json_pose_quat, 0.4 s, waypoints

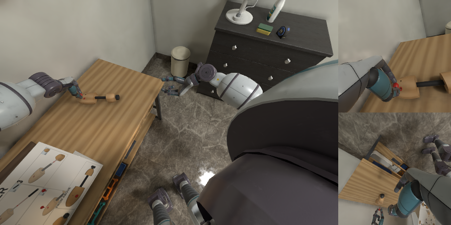R 563 -259 146, 65 76 1, -24 22 -94, 28, tips 21 25 154, 22 92 154, 9 55 92. L 811 204 91, -1 1 -100, -99 11 1, 5, tips 22 -40 153, 24 -75 154, 9 -55 78. Base. Camera 128 -33 749, 39 -23 -89, -51 -86 0
{"right": {"position": [0.563, -0.259, 0.146], "rotation": [0.698, -0.611, 0.349, -0.130], "gripper": 0.028, "thumb": [0.021, 0.025, 0.154], "index": [0.022, 0.092, 0.154], "middle": [0.009, 0.055, 0.092]}, "left": {"position": [0.811, 0.204, 0.091], "rotation": [0.001, -0.667, 0.745, 0.005], "gripper": 0.005, "thumb": [0.022, -0.040, 0.153], "index": [0.024, -0.075, 0.154], "middle": [0.009, -0.055, 0.078]}, "base": [0.000, 0.000, 0.000]}

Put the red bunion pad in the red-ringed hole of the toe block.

{"right": {"position": [0.562, -0.259, 0.147], "middle": [0.009, 0.055, 0.093]}, "left": {"position": [0.810, 0.204, 0.080], "rotation": [0.001, -0.669, 0.743, 0.002], "gripper": 0.000, "thumb": [0.024, -0.053, 0.150], "index": [0.026, -0.062, 0.150]}}
